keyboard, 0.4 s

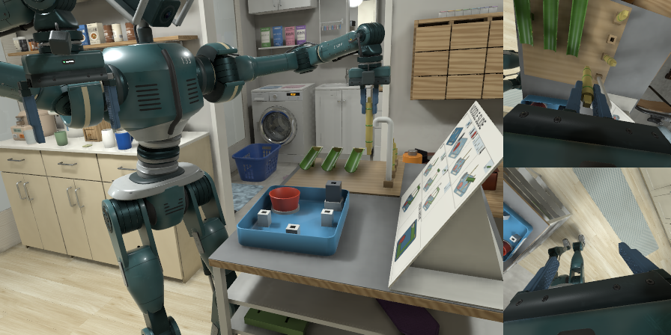R -297 105 609, 0 100 0, -77 0 -64, 110. L 332 198 1087, 1 100 1, 92 -1 -39, 19. Base. Camera 423, -2 31 95, 100 8 0

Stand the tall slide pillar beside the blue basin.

L> a55 r6 s75 q1 x19
